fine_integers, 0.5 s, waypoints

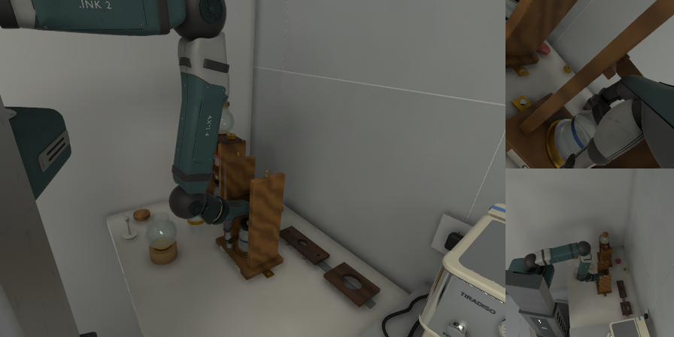R 251 -428 68, 7 -29 -95, 42 -86 29, 96, tips 15 -9 124, 21 101 126, 4 102 126. Base. Camera -341 -252 540, 87 -28 -41, -29 -96 4
25144,-42800,6800,27680,6316,60,9578,1481,-923,12382,2132,10076,12586,351,10234,12562,0,0,0

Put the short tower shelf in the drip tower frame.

24785,-40640,9946,26708,5930,653,9600,1486,-998,12402,2128,10221,12548,361,10284,12557,8,0,1
